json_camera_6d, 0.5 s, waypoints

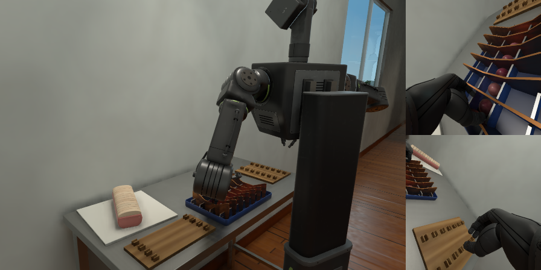R 463 55 1486, -26 92 29, -91 -33 23, 15, tips 13 26 105, 18 54 105, 4 53 105, -11 54 102, -24 55 91. L 43 271 1131, -1 97 23, 37 21 -91, 23, tips 12 -15 105, 13 -64 105, 6 -37 62, -8 -34 53, -18 -33 49. Base. Camera 572, 2 -97 -23
{"right": {"position": [0.463, 0.055, 1.486], "rotation": [-0.309, 0.205, -0.929, -0.914, -0.334, 0.231], "gripper": 0.015, "thumb": [0.013, 0.026, 0.105], "index": [0.018, 0.054, 0.105], "middle": [0.004, 0.053, 0.105], "ring": [-0.011, 0.054, 0.102], "little": [-0.024, 0.055, 0.091]}, "left": {"position": [0.043, 0.271, 1.131], "rotation": [0.930, -0.073, 0.360, 0.367, 0.213, -0.905], "gripper": 0.023, "thumb": [0.012, -0.015, 0.105], "index": [0.013, -0.064, 0.105], "middle": [0.006, -0.037, 0.062], "ring": [-0.008, -0.034, 0.053], "little": [-0.018, -0.033, 0.049]}, "base": [0.000, 0.000, 0.000]}

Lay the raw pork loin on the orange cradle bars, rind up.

{"right": {"position": [0.463, 0.055, 1.486], "rotation": [-0.309, 0.205, -0.929, -0.914, -0.333, 0.231], "gripper": 0.015, "thumb": [0.013, 0.025, 0.105], "index": [0.018, 0.053, 0.105], "middle": [0.004, 0.053, 0.105], "ring": [-0.011, 0.054, 0.102], "little": [-0.024, 0.055, 0.091]}, "left": {"position": [0.040, 0.238, 1.125], "rotation": [0.930, -0.073, 0.360, 0.367, 0.213, -0.905], "gripper": 0.040, "thumb": [0.012, -0.003, 0.105], "index": [0.013, -0.075, 0.105], "middle": [0.006, -0.037, 0.062], "ring": [-0.008, -0.034, 0.056], "little": [-0.018, -0.033, 0.049]}, "base": [0.000, 0.000, 0.000]}
